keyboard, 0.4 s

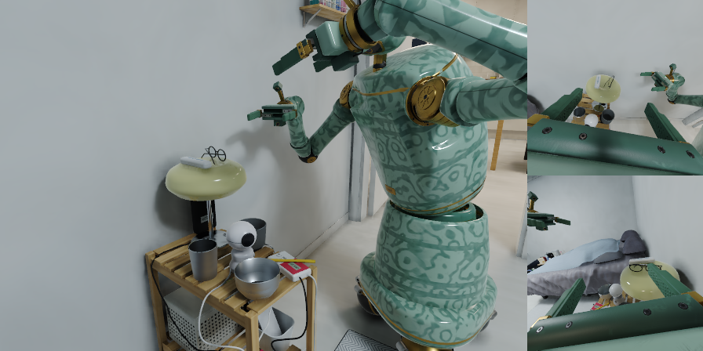R 8 106 1026, -44 7 -90, -90 0 44, 110. L 74 -27 673, -62 37 69, 73 -4 68, 110. Camera 965, -1 28 96, 100 3 0

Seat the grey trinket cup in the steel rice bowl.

L> a35 f56 w10 i11 j10
